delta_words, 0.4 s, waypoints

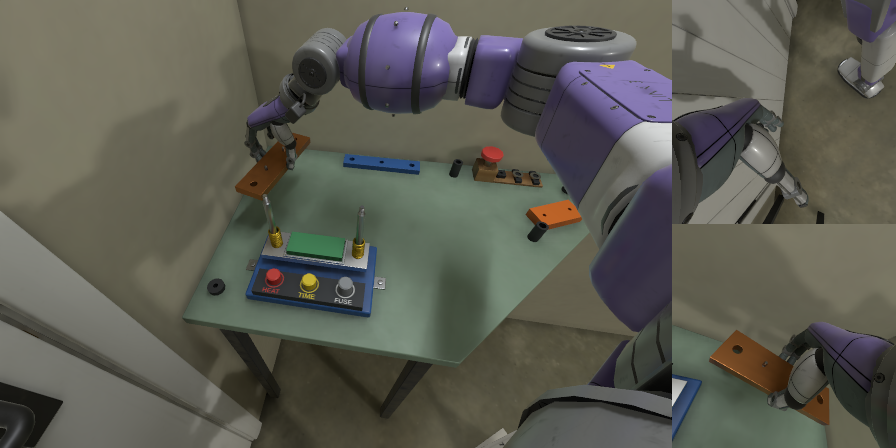R -120 382 488, 0 100 1, -91 0 42, 50, tips 15 13 124, 24 78 125, 7 79 125, -10 43 56. L -196 904 -370, 22 76 -60, 52 -62 -59, 96, tips 15 12 123, 21 -106 124, 4 -106 125, -13 -107 122. Base. Head -36 50. Camera 1307, 0 77 64, 100 0 0

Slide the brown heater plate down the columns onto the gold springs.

R right 17 up 77 near 35 cw 18 close 15t503535491i498482497m499484495r500500500 L right 0 B500500500 E501500
